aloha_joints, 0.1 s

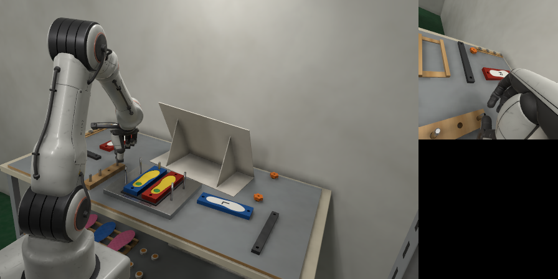R joints -18 15 118 59 22 -90, 585 264 65, 5 4 -100, 70 71 7, 9, tips 24 45 154, 25 89 157, 9 61 105, -14 58 94, -30 55 85. Torso joints 501. Base. Camera -344 -496 683, 85 34 -39, 42 -90 11
[-0.318, 0.267, 2.067, 1.028, 0.382, -1.571, 0.07, 0.024, 0.045, 0.154, 0.025, 0.089, 0.157, 0.009, 0.061, 0.105, -0.014, 0.058, 0.094, -0.030, 0.055, 0.085, 0.501, 0.000, 0.000, 0.000]

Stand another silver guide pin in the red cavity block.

[-0.316, 0.270, 2.069, 1.051, 0.386, -1.596, 0.06, 0.024, 0.044, 0.154, 0.024, 0.088, 0.156, 0.009, 0.062, 0.105, -0.014, 0.058, 0.094, -0.030, 0.056, 0.084, 0.501, 0.000, 0.000, 0.000]
